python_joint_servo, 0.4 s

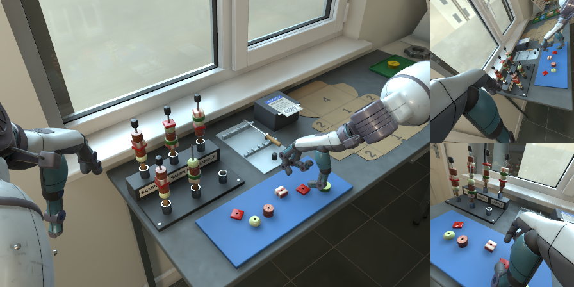R joints 93 68 -89 142 28 -62 97, 534 -140 857, 3 35 -94, 100 -6 1, 33, tips 24 21 137, 24 95 138, 9 54 93. L joints 94 67 -43 99 102 -83 -27, 693 384 1117, 0 0 -100, -54 84 0, 119, tips 22 14 152, 30 -130 154, 6 -130 154. Torso joints 416. Base. Camera 207 548 1576, 53 -57 -62, -75 -66 -3
right.servo_j([1.620, 1.189, -1.558, 2.473, 0.483, -1.074, 1.697])
right.gripper.move(0.033)
right.move_thumb(0.024, 0.021, 0.137)
right.move_index(0.024, 0.095, 0.138)
right.move_middle(0.009, 0.054, 0.093)
left.servo_j([1.647, 1.175, -0.749, 1.736, 1.784, -1.442, -0.479])
left.gripper.move(0.119)
left.move_thumb(0.022, 0.014, 0.152)
left.move_index(0.030, -0.130, 0.154)
left.move_middle(0.006, -0.130, 0.154)
torso.move(0.416)
base.move(0.000, 0.000, 0.000)

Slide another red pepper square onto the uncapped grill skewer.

right.servo_j([1.590, 1.211, -1.561, 2.497, 0.442, -1.094, 1.730])
right.move_thumb(0.024, 0.021, 0.136)
right.move_index(0.024, 0.094, 0.137)
left.servo_j([1.648, 1.174, -0.750, 1.736, 1.783, -1.443, -0.479])
